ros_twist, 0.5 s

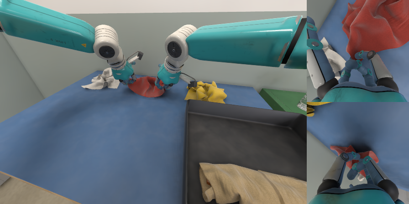R 602 60 42, 46 23 -86, -41 91 3, 0, tips 0 -2 119, -18 0 79, 0 11 124, -101 0 103. L 614 220 42, 55 -1 -84, -2 -100 0, 0, tips 0 -1 117, 98 0 106, 0 -13 126, 17 0 79. Base. Head 11 35. Camera 163 18 276, 80 16 -58, 20 -98 0

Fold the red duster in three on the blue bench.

right_twist: {linear: {x: -0.046, y: -0.005, z: 0.103}, angular: {x: -0.01, y: 0.00, z: -0.12}}
right_gripper: {position: 0.000}
right_thumb: {thumb_x: 0.000, thumb_y: 0.000, thumb_z: 0.000}
right_index: {index_x: 0.000, index_y: 0.000, index_z: 0.000}
right_middle: {middle_x: 0.000, middle_y: 0.000, middle_z: 0.000}
right_ring: {ring_x: 0.000, ring_y: 0.000, ring_z: 0.000}
left_twist: {linear: {x: -0.054, y: 0.035, z: 0.098}, angular: {x: 0.00, y: 0.00, z: 0.00}}
left_gripper: {position: 0.000}
left_thumb: {thumb_x: 0.000, thumb_y: 0.000, thumb_z: 0.000}
left_index: {index_x: 0.000, index_y: 0.000, index_z: 0.000}
left_middle: {middle_x: 0.000, middle_y: 0.000, middle_z: 0.000}
left_ring: {ring_x: 0.000, ring_y: 0.000, ring_z: 0.000}
cmd_vel: {linear: {x: 0.000, y: 0.000}, angular: {z: 0.000}}
head: {pan: 0.00, tilt: 0.00}
